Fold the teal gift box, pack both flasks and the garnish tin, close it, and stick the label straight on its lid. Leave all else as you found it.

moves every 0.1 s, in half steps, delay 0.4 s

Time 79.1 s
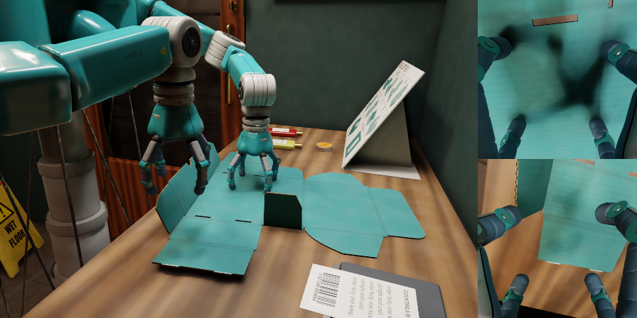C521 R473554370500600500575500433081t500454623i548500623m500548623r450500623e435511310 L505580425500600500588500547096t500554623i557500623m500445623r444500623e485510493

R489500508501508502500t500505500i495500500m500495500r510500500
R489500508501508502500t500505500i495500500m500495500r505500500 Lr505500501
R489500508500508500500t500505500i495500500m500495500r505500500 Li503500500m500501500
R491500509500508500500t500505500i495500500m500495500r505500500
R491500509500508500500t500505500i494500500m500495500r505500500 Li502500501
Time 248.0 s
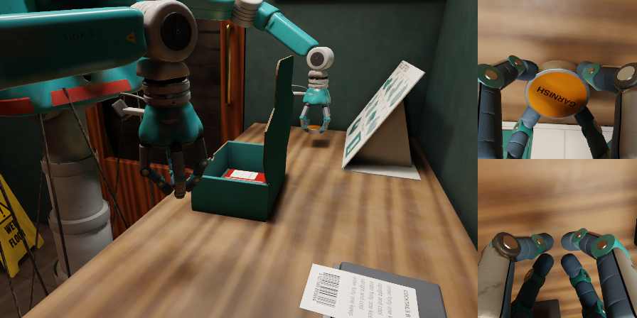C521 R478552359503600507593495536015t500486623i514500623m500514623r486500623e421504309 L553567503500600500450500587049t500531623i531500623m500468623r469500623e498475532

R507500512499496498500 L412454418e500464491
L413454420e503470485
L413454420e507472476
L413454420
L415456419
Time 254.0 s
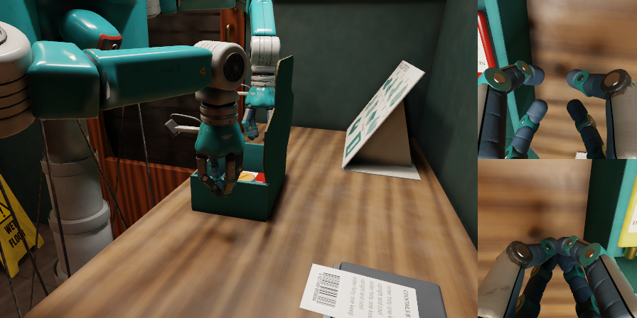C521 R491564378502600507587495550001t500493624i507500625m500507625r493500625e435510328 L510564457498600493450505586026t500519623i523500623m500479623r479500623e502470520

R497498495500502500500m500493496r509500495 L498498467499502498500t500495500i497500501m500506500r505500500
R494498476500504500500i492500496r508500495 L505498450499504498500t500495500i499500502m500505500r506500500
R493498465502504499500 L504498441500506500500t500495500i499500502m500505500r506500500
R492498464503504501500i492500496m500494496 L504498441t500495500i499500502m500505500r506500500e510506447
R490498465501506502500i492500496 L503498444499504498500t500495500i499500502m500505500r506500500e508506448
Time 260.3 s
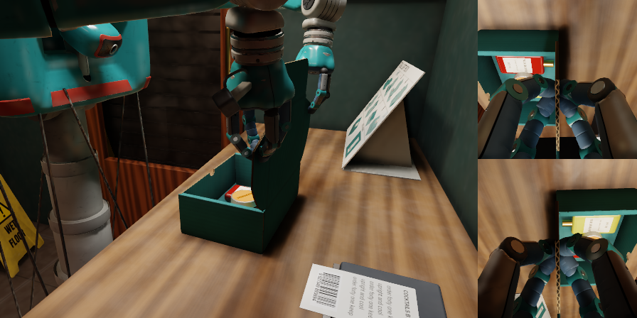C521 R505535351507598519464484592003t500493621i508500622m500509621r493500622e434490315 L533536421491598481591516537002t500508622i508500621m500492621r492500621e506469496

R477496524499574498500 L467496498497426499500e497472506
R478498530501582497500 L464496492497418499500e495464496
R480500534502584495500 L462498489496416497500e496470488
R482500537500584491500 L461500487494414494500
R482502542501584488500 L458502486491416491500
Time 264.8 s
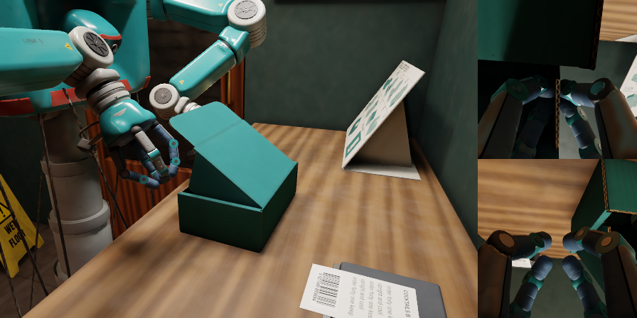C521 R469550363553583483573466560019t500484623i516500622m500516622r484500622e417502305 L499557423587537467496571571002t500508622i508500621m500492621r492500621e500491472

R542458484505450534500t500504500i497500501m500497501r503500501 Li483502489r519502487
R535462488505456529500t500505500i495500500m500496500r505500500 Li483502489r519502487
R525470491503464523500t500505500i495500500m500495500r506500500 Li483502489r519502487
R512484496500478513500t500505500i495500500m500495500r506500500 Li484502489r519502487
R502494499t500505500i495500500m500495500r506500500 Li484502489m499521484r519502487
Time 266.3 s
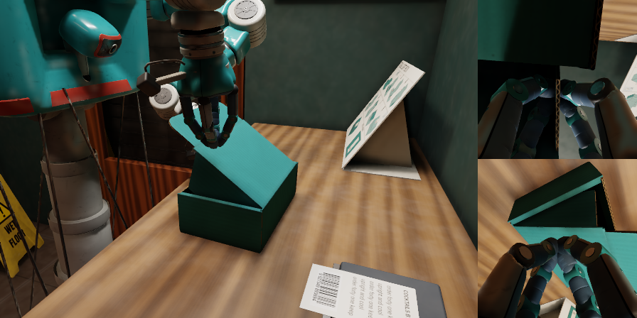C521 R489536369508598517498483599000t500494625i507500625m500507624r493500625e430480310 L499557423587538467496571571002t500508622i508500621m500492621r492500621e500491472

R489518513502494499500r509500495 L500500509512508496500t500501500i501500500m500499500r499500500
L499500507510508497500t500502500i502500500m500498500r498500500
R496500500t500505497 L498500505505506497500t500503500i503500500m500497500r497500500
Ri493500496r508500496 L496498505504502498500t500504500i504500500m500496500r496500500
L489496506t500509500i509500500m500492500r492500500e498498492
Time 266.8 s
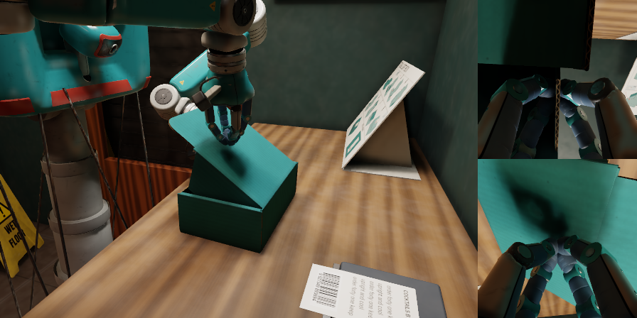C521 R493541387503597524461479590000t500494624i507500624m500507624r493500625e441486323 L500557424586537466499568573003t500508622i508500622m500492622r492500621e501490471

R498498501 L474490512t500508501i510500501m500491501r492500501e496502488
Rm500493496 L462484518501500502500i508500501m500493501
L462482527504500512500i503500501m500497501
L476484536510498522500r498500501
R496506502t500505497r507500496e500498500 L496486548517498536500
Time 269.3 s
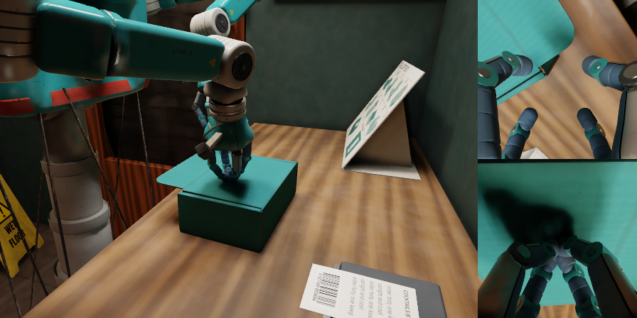C521 R494559386503597524461479590000t500495623i506500623m500506623r494500624e440495325 L483547433511597479403515519061t500537623i537500623m500463623r463500623e504458504

L445518428512452509500m500495500r495500500e471538395
Rt500514491i480500486m500481487r522500486 L464512456507470505500e481522440
Rt500510495i486500492m500487493r516500492 Le492508481
Rt500511494i485500491m500485491r517500490 L498496501498498501500
Rt500513492i482500488m500483489r520500487
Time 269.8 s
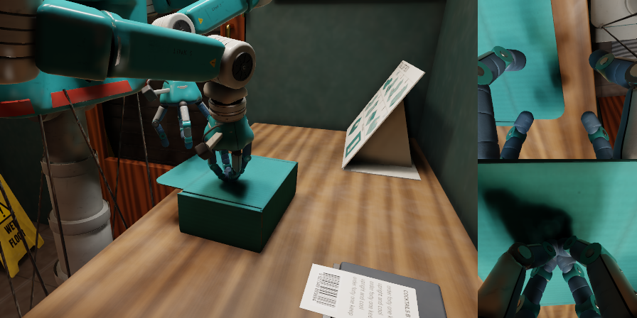C521 R494559386503597524461479590000t500495623i506500624m500506623r494500624e440495325 L465553412509600496406507466077t500546623i545500623m500455623r455500623e501471468

Rt500515491i479500487m500480487r523500485
Rt500519487i474500481m500475481r528500479 L500500500
R498500501t500524483i468500473m500468473r534500471 L498510501
Rt500525481i466500470m500467471r535500468 L496522500
R500500500r535500468 L494526501
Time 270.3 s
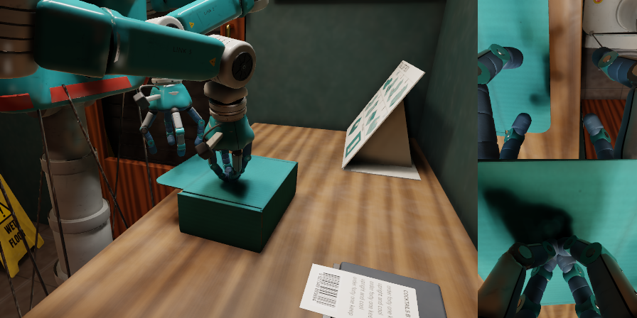C521 R494559386503597524461479590000t500495624i506500624m500506624r494500625e440495326 L463554410508600497408506461080t500547623i546500623m500453623r453500623e500472466

L494528501
L494534501
L492540502
L495538503500498500500
L496536505
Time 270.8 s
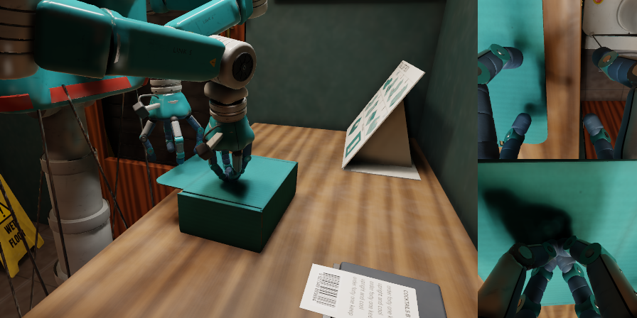C521 R494559386503597524461479590000t500495623i506500624m500505623r494500624e440495326 L463559410508600496408506461080t500547623i546500623m500453623r453500623e500476465

R500502500 L497538504m500502501
L498538501
L493536504i501500501m500502501
L489532506
L493528504
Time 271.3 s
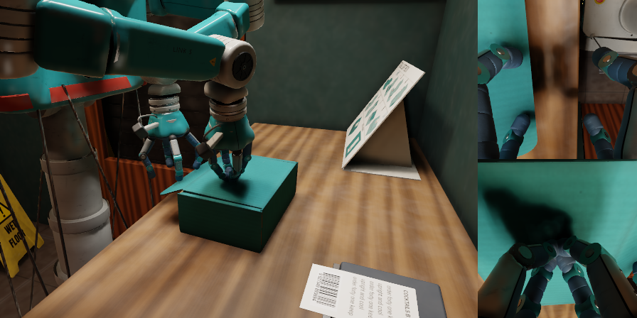C521 R494559386503597524461479590000t500495623i506500623m500505623r494500624e440495326 L461568411509600497408507461081t500547623i546500623m500452623r453500623e498482463

R500500500 L503520501
R504490500 L504512500i503500500m500499500
R516480496499500498500
R549478485501500493500
R580486475501502488500
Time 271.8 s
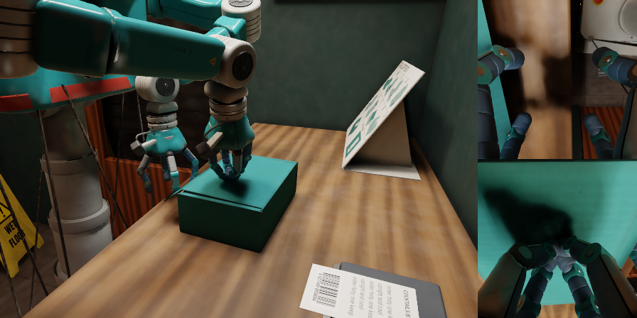C521 R494559386503597524461479590000t500496623i506500623m500505623r494500624e440495326 L459577411508600496408506461079t500547623i545500624m500454623r453500623e497489463

R597494470501502486500
R600500471501502486500
R583514478501500490500
R561530487501500493500
R535540497t500520487i473500479m500474480r529500478e515522544
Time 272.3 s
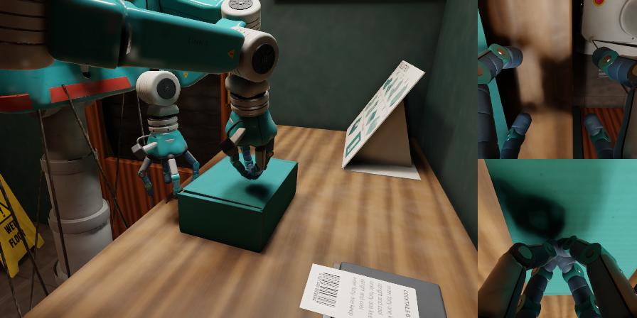C521 R510556381510596524460481590000t500495623i506500623m500505623r494500624e444493331 L460578411508600496408506461080t500547623i547500623m500454623r453500623e497490463

R514540504t500513492i482500488m500483489r520500487 L503498501e503492494
R495526507t500505496i492500495m500493495r510500494 L508492498e502488495
R486510508t500504497i495500497m500495497r507500496 L512484493
R485506506t500504497m500495497r507500496 L519476492i502500499
L525466491
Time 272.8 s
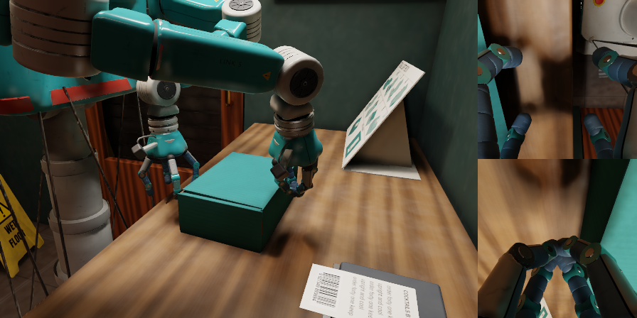C521 R524565379515596525459483590000t500495624i506500624m500505623r494500624e449498345 L460578411508600496408506461080t500547623i547500623m500453623r453500623e497490463

Rr507500496 L527458490i505500499m500498499
Rt500505497i496500497 L522454490
Rt500504497m500495497 L520452491i507500500
L519454492
L517462493i507500500
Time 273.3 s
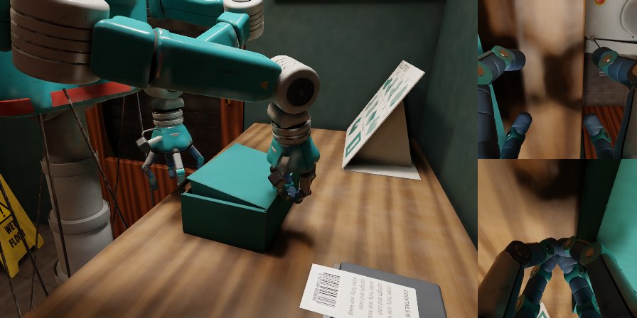C521 R523565379515596525459483590001t500493624i506500624m500507624r493500625e448498344 L463573410508600497408506461079t500547623i544500623m500454624r453500623e498487463

L513472495m500498500
Ri497500497m500495497 L507482496i507500499
hold
Rt500504497
Ri497500498 Lm500500501
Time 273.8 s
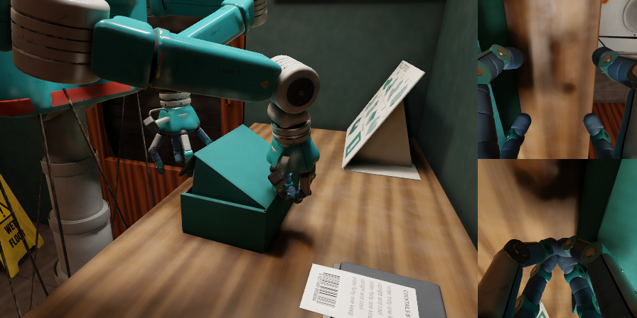C521 R523565379515596525459483590001t500493623i506500623m500508623r493500624e448498344 L468563408508600497408506461080t500547623i546500623m500453623r453500623e500480465

Li505500500m500501500
Rt500503498 L504494498e499494498
L519492492m500501500e500492500
L533490485e502492504
Ri498500498m500496497 L539492483i504500500e503494505
L537494484
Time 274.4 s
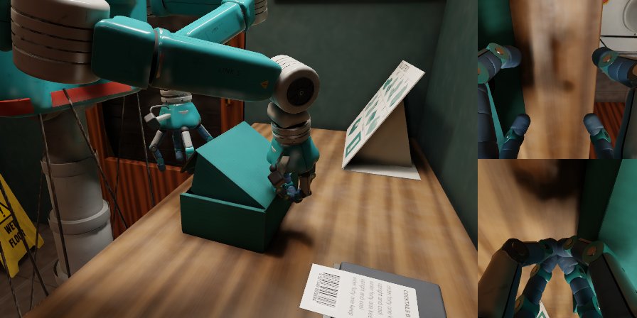C521 R523565379515596525459483590002t500493622i506500623m500508623r493500624e448498344 L468562408508600497408506461081t500547623i547500623m500452623r453500623e500479466

L532498487i503500500
Rt500503498 L527500490
L515506494499500498500
Rr506500497 L504512498i502500500
L497516499499498498500
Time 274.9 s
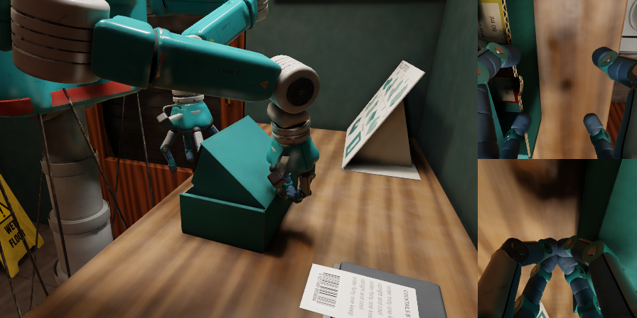C521 R523565379515596525459483590002t500492622i506500623m500508623r493500624e448498344 L475562405508600497408506461080t500547623i548500623m500453623r453500623e500477466

L496514502499498498500i501500500
L498506501
Li500500499
Rt500502498i499500499 L500498500
Rm500496498 Li499500499
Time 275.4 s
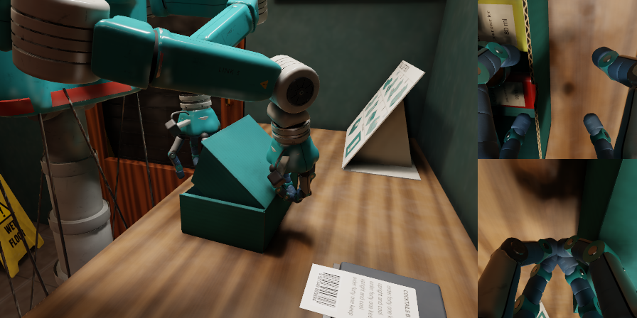C521 R523565379515596525459483590002t500492622i506500622m500508622r493500624e448498344 L478565404509600496408507461080t500547623i549500623m500453623r453500623e500479466

R492498502
R490468499 L497500499
R488432495500500500500 L497500499501498497500i501500501
R475418495499498503500 L496500500i501500501
R456426503499498507500 L496500500499498498500
R436442512499498512500t500495501i503500502m500503501r501500500
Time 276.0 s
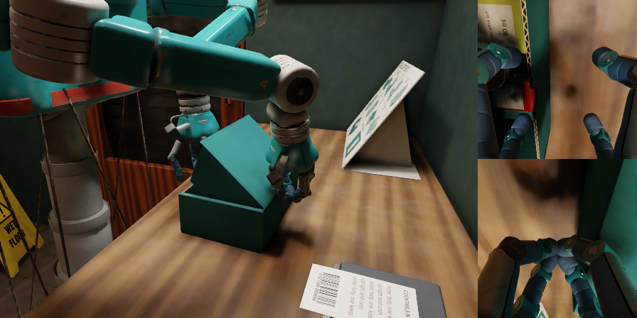C521 R522565379515596525459483590003t500492622i507500622m500508622r493500624e448498343 L478566404510599496408507461080t500547623i547500622m500453623r453500623e500480466

R422452520499498514500t500497501i502500502m500501501
R425468520499498514500i501500501
R439482517t500499500i498500500e488488474
R456496515500500504500t500501500i497500499r501500499 Li500500499
R469506510i496500499m500498499 Li499500500
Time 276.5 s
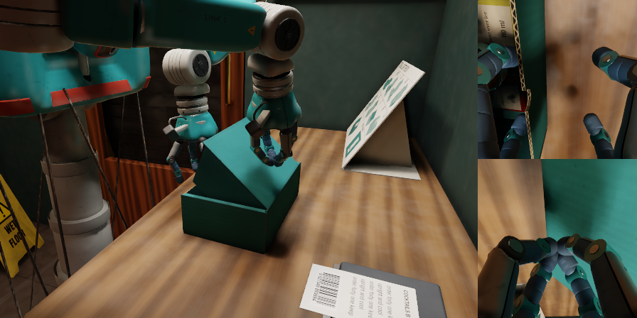C521 R511547380509597524459481589006t500490622i509500623m500509623r493500624e445490332 L478566404512599495409509460080t500547623i547500623m500453623r453500623e500480465

R478512510t500501499i497500497m500497497r506500496 Lm500501500
R483512507t500510493i484500488m500484488r519500486 L498500501499500498500i501500500
R487510505t500518487i474500477m500474477r529500474 L498506501498500492500
R488512504i475500478 L498510501496498488500i502500500
R488514504t500509494i484500488m500484488r519500486 L497506499494498485500m500501500
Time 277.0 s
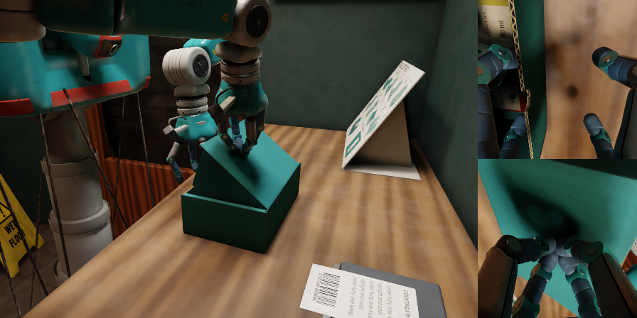C521 R498545384503597524460480589006t500489622i506500623m500509623r493500624e442487325 L478566404511599496409509460081t500547623i546500623m500453623r453500623e500481465

R488516507t500502499i494500496m500494496r510500494 L497502499492500481500i503500500
R487518505t500496502i501500501m500501501r502500500 L498500501491500480500
R487518505t500497501r502500499 L498498501491500480500
R489516506 L498496501492500481500i503500499e495516496
R491514505 L498496501494500485500i504500499
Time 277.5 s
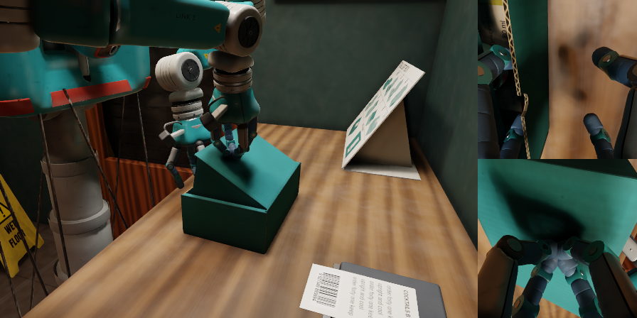C521 R496548385503597524460479589001t500492620i504500620m500507620r496500622e441489324 L478569404521597492410516459081t500547623i545500623m500453623r453500623e499481463

R493508504t500508495i489500492m500488492r515500489
R495504503t500516489i478500481m500478481r526500478 L498496501498498496500
Rt500519486i473500475m500472476r530500472 Li505500499
Rt500517488i474500477m500473478
Rt500516489i474500478m500473479r530500474 L500494500i505500500e502504504
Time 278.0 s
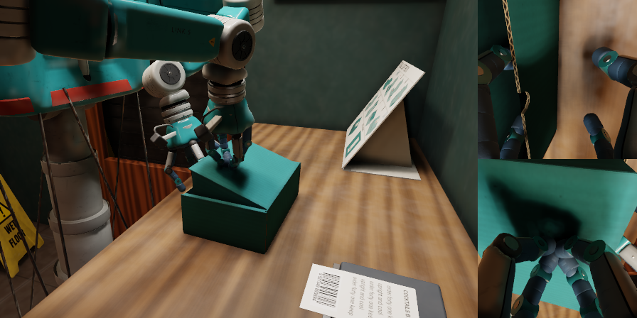C521 R493553386503597524460479589007t500489621i505500621m500509621r494500623e440492324 L478569404536592486413527458080t500547623i545500623m500453623r453500623e498484462

Ri473500478 L498486501499500498500i506500500e501510506
Rm500472479 L495480503497500495500e501510506
Rt500516490r531500474 L489476506497500495500e503512510
R496502502 L481476508e502522512
R494508510t500517489i472500477m500472478 L474474512e500526513
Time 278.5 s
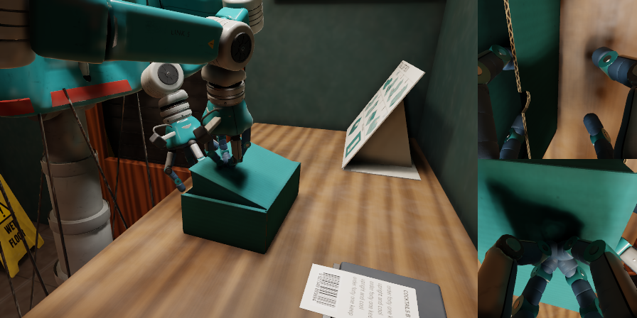C521 R493553386503597524460479589000t500493619i504500619m500507619r496500621e440492324 L478568404537592486414528458080t500547623i545500623m500453623r453500623e498484462

R490516519r532500472 L471476514502500504500t500499500i501500500m500501500r501500500e501526515
R489520522m500471477 L470478516504502507500i498500500e501530518
R490516519i471500476 L473478517504504507500t500497500i496500500m500503500r503500500e501528518
R494508510t500512492i477500483m500477484r526500479 L485486510503504505500t500499500i499500500m500501500r501500500
Rt500506496i485500490m500485491r518500488 Lt500495500i493500500m500508500r508500500
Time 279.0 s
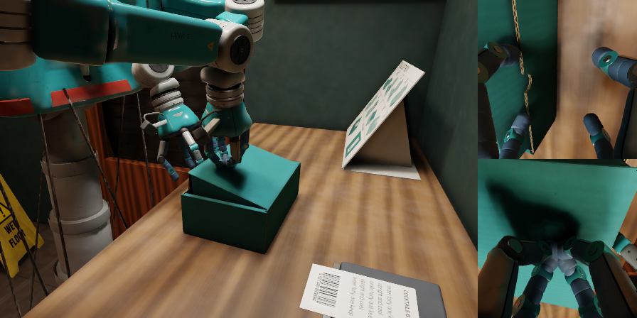C521 R492554387503597524460479589000t500493620i504500621m500507620r496500622e440493324 L473562405539591484414529458080t500547623i550500623m500453623r453500623e498488465

R498498501t500499500i495500497m500495497r508500495 Lt500499500i497500500m500501500r501500500
Rt500497501i498500499m500498499r504500498 Lt500496500i494500500m500505500r505500500
Ri498500499m500498499 Lt500501500i499500500m500498500r498500500
R498500501t500503499i492500496m500491496r511500494 L500494504501502502500t500498500i497500500m500501500r501500500
R494512515t500512493i480500486m500479486r523500483 L515478524508524511500t500497500i495500500m500505500r505500500
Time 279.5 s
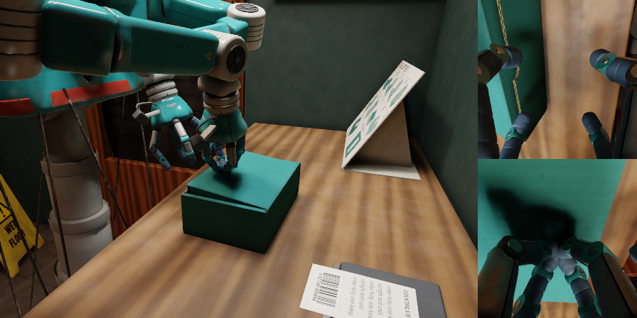C521 R491557390503597524460479589002t500492620i505500621m500507621r496500623e440495326 L469559408534593486412526461073t500543623i545500623m500457623r457500623e499493468

R489524526t500520486i470500474m500469474r533500470 L529460546518546520500t500498500i498500500m500503500r502500500
R493520524t500519487 L534458550518550520500t500496499i494500499m500506499r506500499
Rt500517488m500470476r532500471 L530466538514542517500t500488498i484500497m500516497r515500497
R498488501i471500475m500471476 L528472530515536515500t500497500i498500500m500501500r501500500
R497476499t500496504i501500502m500501502r501500501 L530474529515534515500t500492499i489500498m500511498r511500498
R502462495496498497500t500498504i498500502m500499502 L528474530512534514500t500500501i501500501m500498501r499500501
